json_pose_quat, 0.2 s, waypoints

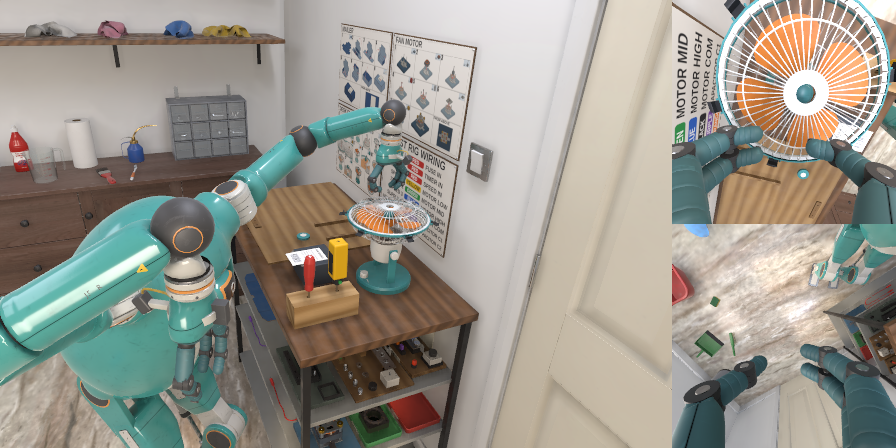R 360 -362 331, 1 0 -100, -17 99 0, 36, tips 0 -27 145, 12 26 147, -12 26 146. L 430 523 288, 0 0 -100, -58 -81 0, 40, tips 0 30 129, 12 -28 130, -12 -28 130. Base. Camera 675 -779 821, -26 86 -44, 95 31 3
{"right": {"position": [0.360, -0.362, 0.331], "rotation": [0.005, -0.086, 0.996, -0.002], "gripper": 0.036, "thumb": [0.000, -0.027, 0.145], "index": [0.012, 0.026, 0.147], "middle": [-0.012, 0.026, 0.146]}, "left": {"position": [0.430, 0.523, 0.288], "rotation": [0.002, -0.952, 0.305, 0.002], "gripper": 0.040, "thumb": [0.000, 0.030, 0.129], "index": [0.012, -0.028, 0.130], "middle": [-0.012, -0.028, 0.130]}, "base": [0.000, 0.000, 0.000]}

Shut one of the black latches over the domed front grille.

{"right": {"position": [0.361, -0.362, 0.331], "rotation": [0.011, -0.086, 0.996, -0.001], "index": [0.012, 0.025, 0.146]}, "left": {"position": [0.386, 0.597, 0.271], "rotation": [0.002, -0.936, 0.352, 0.007], "gripper": 0.041, "middle": [-0.012, -0.027, 0.131]}}
